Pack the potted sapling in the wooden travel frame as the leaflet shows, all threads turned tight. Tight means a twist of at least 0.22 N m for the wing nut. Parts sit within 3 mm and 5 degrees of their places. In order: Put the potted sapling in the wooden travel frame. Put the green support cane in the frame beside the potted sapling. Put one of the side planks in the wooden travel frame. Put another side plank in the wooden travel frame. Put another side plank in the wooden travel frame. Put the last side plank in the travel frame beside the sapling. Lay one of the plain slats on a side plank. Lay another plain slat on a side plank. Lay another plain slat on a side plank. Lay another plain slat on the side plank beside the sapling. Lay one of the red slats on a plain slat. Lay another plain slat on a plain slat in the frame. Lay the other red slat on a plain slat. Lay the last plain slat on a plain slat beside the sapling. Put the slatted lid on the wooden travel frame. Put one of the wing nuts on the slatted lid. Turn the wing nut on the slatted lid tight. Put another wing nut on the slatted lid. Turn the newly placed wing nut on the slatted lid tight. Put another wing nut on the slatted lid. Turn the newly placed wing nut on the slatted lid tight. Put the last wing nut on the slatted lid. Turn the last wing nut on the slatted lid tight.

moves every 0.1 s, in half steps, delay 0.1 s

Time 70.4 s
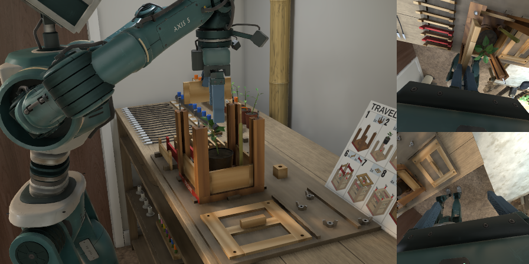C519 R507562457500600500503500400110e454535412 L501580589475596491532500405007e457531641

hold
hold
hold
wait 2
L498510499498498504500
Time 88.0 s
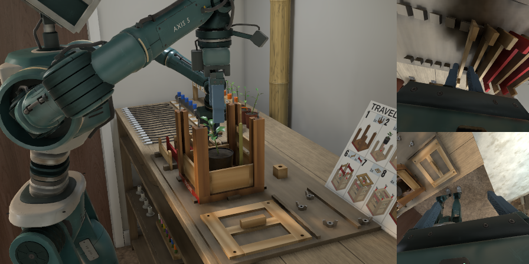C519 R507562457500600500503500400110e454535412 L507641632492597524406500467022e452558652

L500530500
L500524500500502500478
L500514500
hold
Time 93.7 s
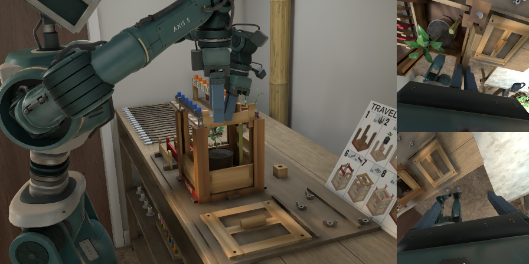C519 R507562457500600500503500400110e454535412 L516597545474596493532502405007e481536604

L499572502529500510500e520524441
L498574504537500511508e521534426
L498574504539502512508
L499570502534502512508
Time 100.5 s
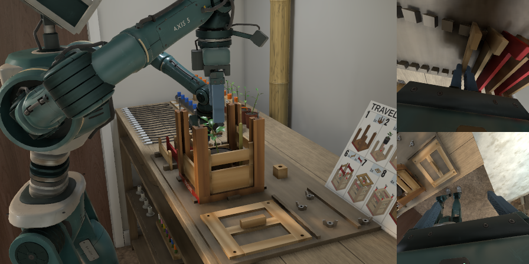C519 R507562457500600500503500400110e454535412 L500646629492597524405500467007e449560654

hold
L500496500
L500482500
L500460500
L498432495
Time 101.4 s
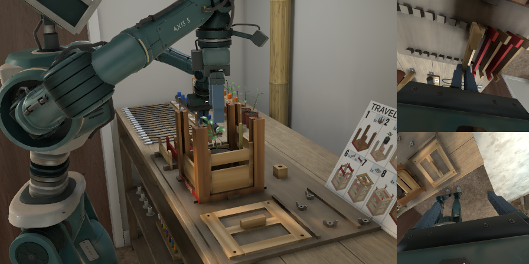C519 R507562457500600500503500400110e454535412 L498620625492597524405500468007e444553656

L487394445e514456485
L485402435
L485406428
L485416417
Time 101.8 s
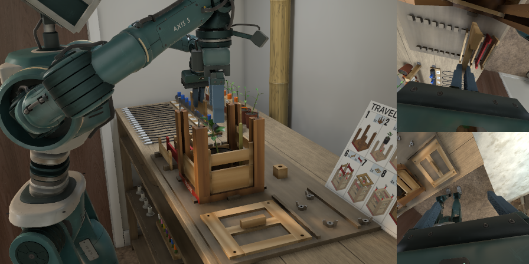C519 R507562457500600500503500400110e454535412 L495598611492597524405500468007e448544652

L487426409
L489436401e550448444
L491446393e552448436
L491458388e553452426
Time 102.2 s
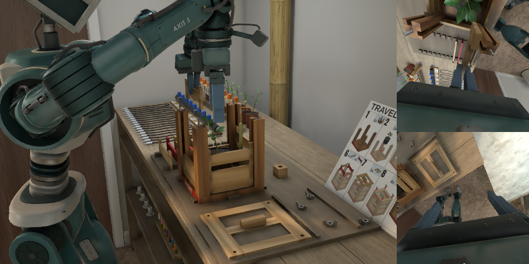C519 R507562457500600500503500400110e454535412 L492583590492597525405500468007e458533641

L491468388e551460420
L492476395e545468422
L492488409e537476429
L494508437
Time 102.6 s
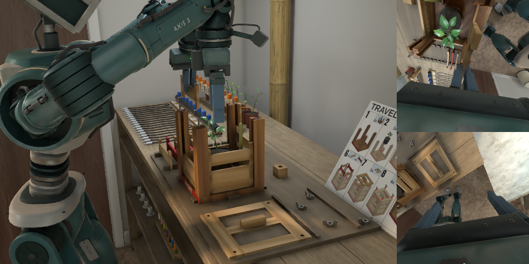C519 R507562457500600500503500400110e454535412 L489578567492597525405500468007e468525624

L494524463
L496536485
L499536497
L500524500
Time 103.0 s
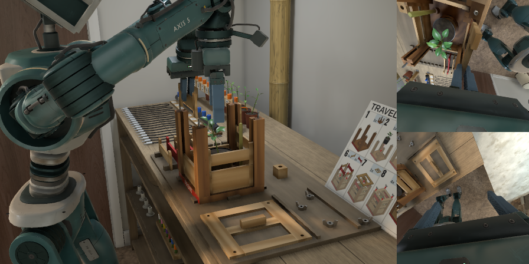C519 R507562457500600500503500400110e454535412 L488584562491597524405500468007e471527620

hold
hold
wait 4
L500508500
L500518500
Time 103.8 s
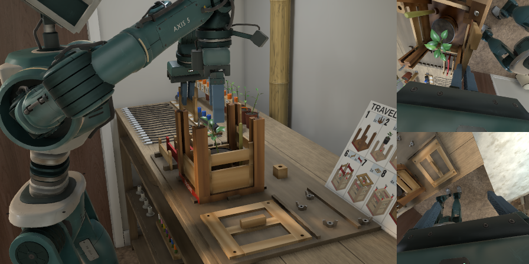C519 R507562457500600500503500400110e454535412 L488585562492597524405500468007e471528620

L500522500
L500520500
L500512500
hold
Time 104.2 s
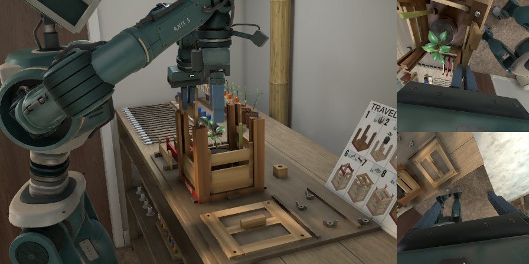C519 R507562457500600500503500400110e454535412 L488590562492597524405500468007e472530621

hold
L500518500499500502508
L500540500500500500500e507512499
L500558500504500491500e510510494
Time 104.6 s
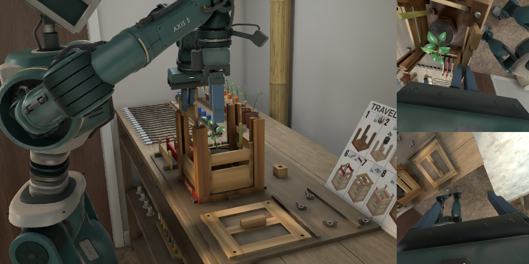C519 R507562457500600500503500400110e454535412 L488593562491597524405499468007e473531620

L500566500508500479500e512512488
L500570500511500470500e514508480
L502572501511500465508e517506470
L500572500511500463500
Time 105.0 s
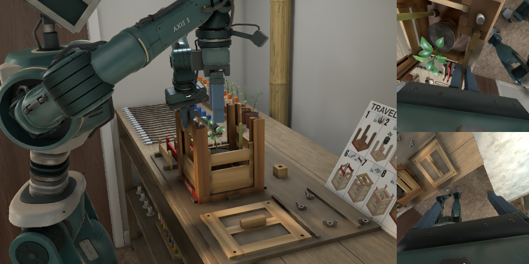C519 R507562457500600500503500400110e454535412 L489607562507595530407517468011e476533616

L500568500512500468508
L498560499508500479508
L497550501502500492508
L497538501
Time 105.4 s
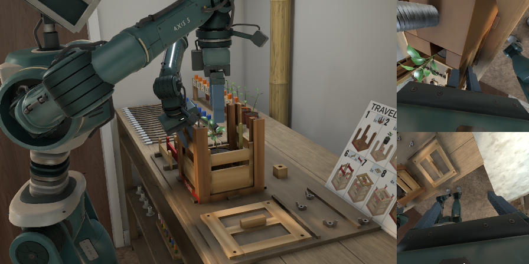C519 R507562457500600500503500400110e454535412 L489620562525590536412536470017e481538609

L497528501
L498516499501500498500
hold
hold
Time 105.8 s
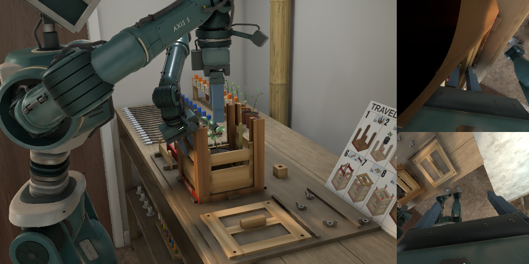C519 R507562457500600500503500400110e454535412 L489624563526590536412537470016e481539608

L496504500501500503510
L496500500
L498500499
L500494500
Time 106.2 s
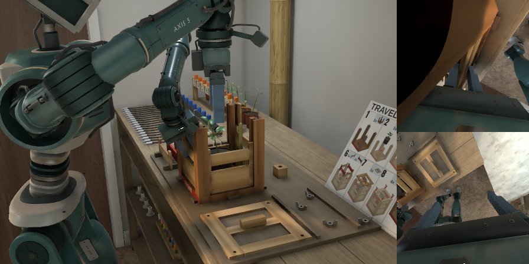C519 R507562457500600500502500400110e454535412 L489625562525590536412536470026e481540608

L498480499
L495464497500500500496
L492454498
L489448499e483464507
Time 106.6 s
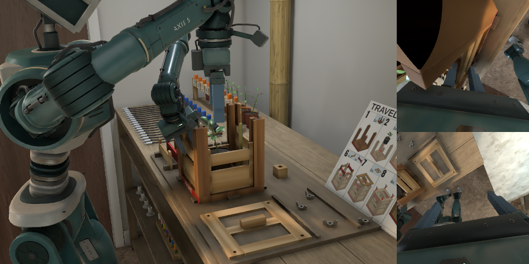C519 R507562457500600500503500400110e454535412 L488619562525590536412537470023e480536609

L490448506504504500500
L488448516508506502500
L485442526512508504500
L483436534516510504500
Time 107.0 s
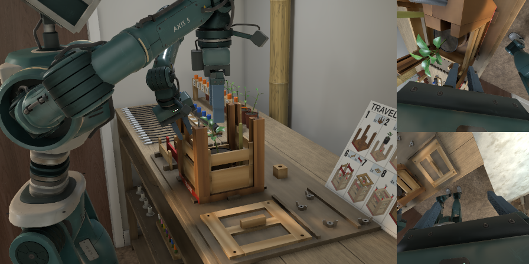C519 R507562457500600500503500400110e454535412 L485607564526589538411537474022e475528612

L483434539516508504500
L483436543515506505500
L485446553515504505500
L489456562513500506500e453468541
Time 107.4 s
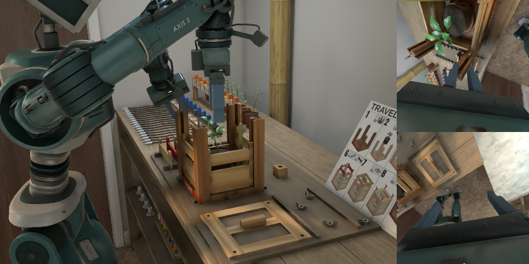C519 R507562457500600500503500400110e454535412 L482593573526585547408537484022e468521619

L495474569509496509500e446472545
L499492573506492510500e455496556
L504512573502490510500e467522562
L509526572497490510500e471536564
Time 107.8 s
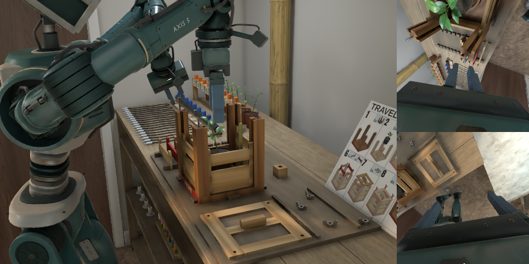C519 R507562457500600500503500400110e454535412 L481589588519583552407532483022e458520631

L512538566493490510500e472542560
L513546560491490509500e474548556
L513552555489492508500e476558553
L514556552489494508500e474556547
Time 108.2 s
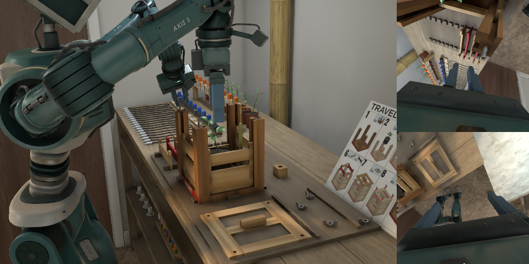C519 R507562457500600500503500400110e454535412 L484598602509587548406523474022e453531644

L515560552489494508500
L514562549488496507500
L514564545486498506500
L514566543486498506500e473558531
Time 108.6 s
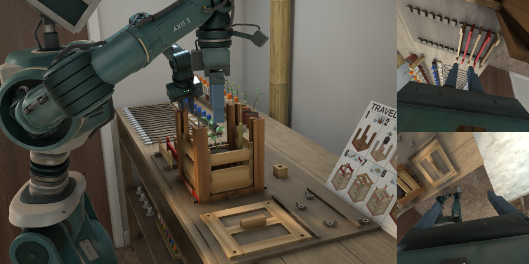C519 R507562457500600500503500400110e454535412 L487611613501592540406515469022e447542653

L515566541485498508500e479560525
L514566538487500509500e481552520
L514566536488500507500e488544512
L513566533488500505500
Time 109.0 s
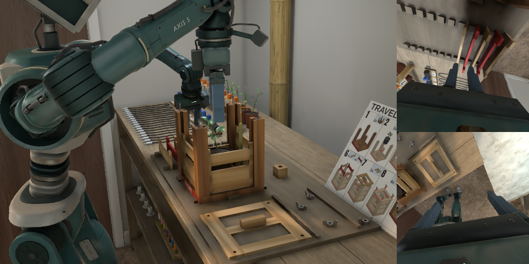C519 R507562457500600500503500400110e454535412 L490626622494595530406505467022e443553657

L510554525489500504500
L505540516
L504520506497502501500
L502506501
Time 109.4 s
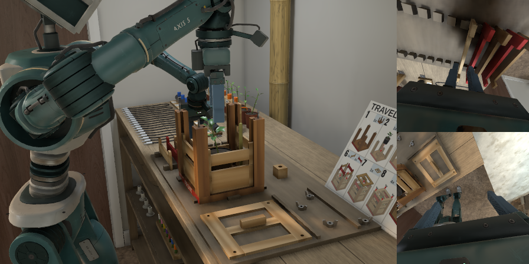C519 R507562457500600500503500400110e454535412 L492637627492597525406500467022e442557658

hold
hold
hold
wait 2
L499510497
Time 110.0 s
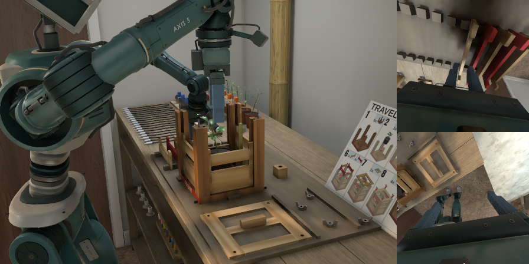C519 R507562457500600500503500400110e454535412 L492637627492597524405500468022e442557658

L499522497
L498532499
L500534500
L500530500
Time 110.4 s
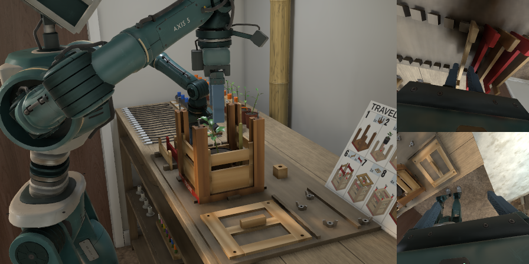C519 R507562457500600500503500400110e454535412 L492643627491597524405500468022e444559657

L500524500500500500478
L500514500
hold
L500500500
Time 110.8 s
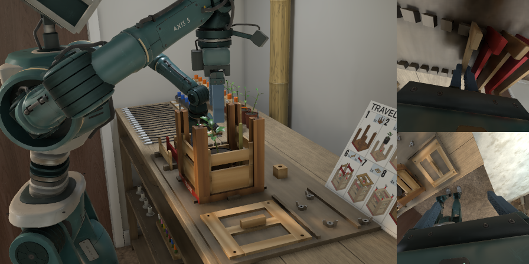C519 R507562457500600500503500400110e454535412 L492646627491597524405500468007e445560656

L500498500
L500482500
L500462500500498500500
L500440500500494500500
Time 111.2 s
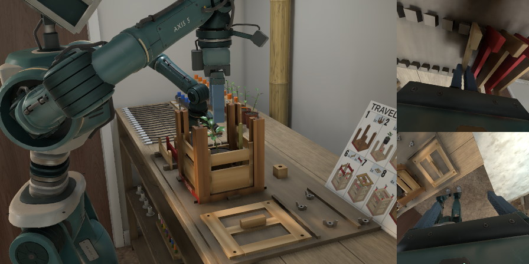C519 R507562457500600500503500400110e454535412 L492642627491597524406500467007e444559657

L500426500500488500500
L499418497500480500500
L499416497500472500500
L502420496500464500500
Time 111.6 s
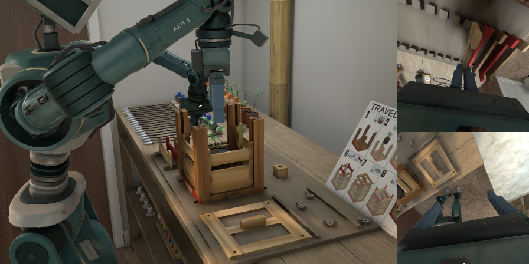C519 R507562457500600500503500400110e454535412 L492625627489597523411500454007e440555658

L501424494500458500500
L497426487500454500500
L495430484499450502500e505472494
L495432475499446502500e508472493
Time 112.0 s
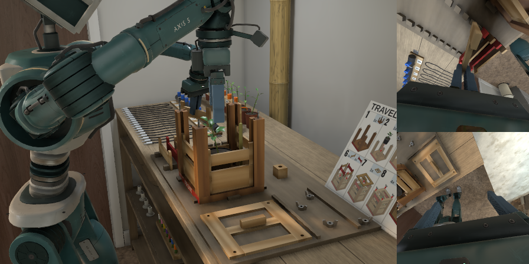C519 R507562457500600500503500400110e454535412 L491609624482597517432500427007e440551658

L499434466500444500500
L504440455500442500500
L511444447500442500500
L516450441500442500500
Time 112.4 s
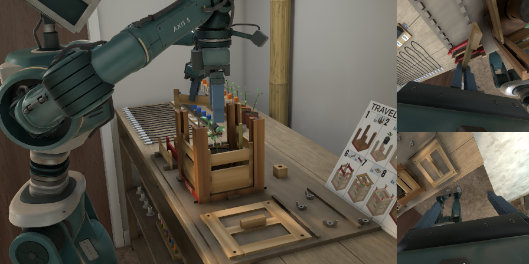C519 R507562457500600500503500400110e454535412 L492595615476597507468499405007e445545655

L520454436499440502500e534468472
L525460432499444502500
L526466430500448500500
L526474430500454500500
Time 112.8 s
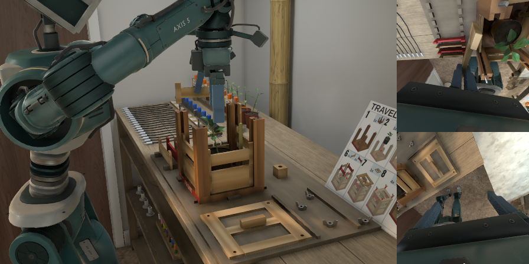C519 R507562457500600500503500400110e454535412 L497586600474597497510499400007e452539648

L526484435498462499500
L520502450498472499500
L513514469500482500500
L507512486500492500500
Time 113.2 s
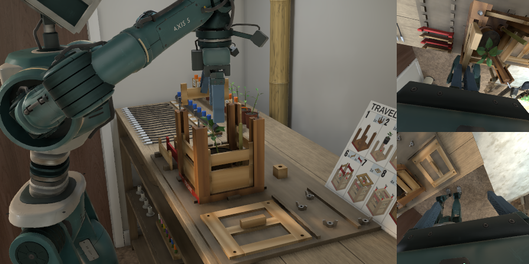C519 R507562457500600500503500400110e454535412 L501585589475596491531499405007e458537643

hold
hold
L499500502
hold
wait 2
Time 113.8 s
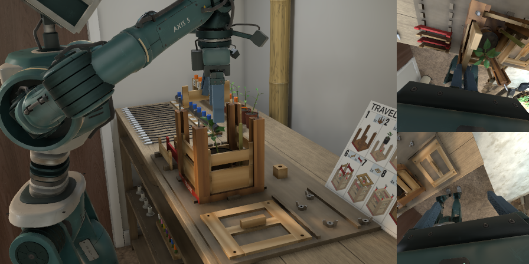C519 R507562457500600500503500400110e454535412 L501586589476597490532499405007e458538643

hold
L500508500e501496498
L502516501502500501500
L502518501
L500516500
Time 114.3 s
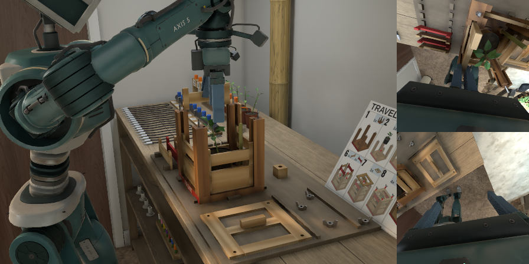C519 R507562457500600500503500400110e454535412 L501589589475596491532499405007e459538643

L500510500
hold
L500500500
hold
L500502500500500500508
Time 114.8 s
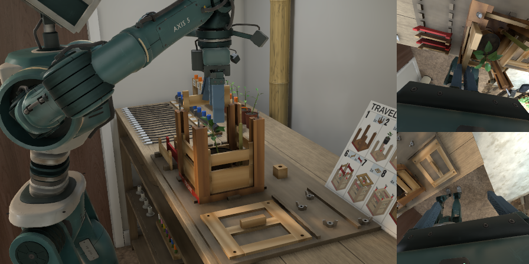C519 R507562457500600500503500400110e454535412 L501590589475596491532499405007e459538643

L500518500
L500538500498500499500
L500556500489500495500
L500568500479500492500
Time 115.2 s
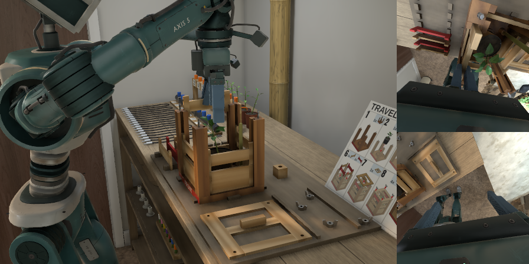C519 R507562457500600500503500400110e454535412 L501597589477597488532496405007e458542645

L499570497470500489500e470540534
L499572497466500488508
L499572497464500487500
L501572498466500488508
